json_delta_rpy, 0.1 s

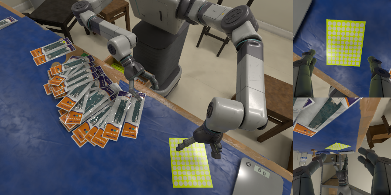R 650 304 875, 17 80 -58, -98 21 0, 79, tips 0 -49 145, 12 48 146, -12 48 146. L 739 603 866, 11 9 -99, 57 -82 -1, 126, tips 0 75 145, 12 -74 147, -12 -74 147. Camera 1006 507 1474, -47 -27 -84, -57 82 5

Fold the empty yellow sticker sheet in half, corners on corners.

{"right": {"position": {"x": 0.2, "y": -0.1, "z": -0.6}, "grip": 0.62, "index": {"index_x": 0.0, "index_y": -0.9, "index_z": -0.2}}, "left": {"position": {"x": 3.3, "y": 0.9, "z": -12.8}, "rotation": {"roll": 0.3, "pitch": -0.1, "yaw": 0.0}}}
